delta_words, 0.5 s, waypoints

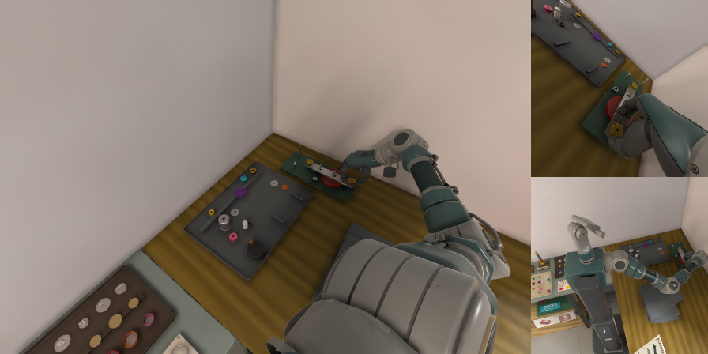R 296 625 545, 1 100 1, -85 0 52, 28, tips 16 26 124, 24 68 125, 6 68 125, -10 40 66, -22 39 60. Base. Head -46 48. Camera 682, 0 75 67, 100 0 0

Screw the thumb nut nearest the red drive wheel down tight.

R right 2 up 1 away 1 ccw 14 close 5t500497501i500492501m500493500r500500500l500500500 B500500500
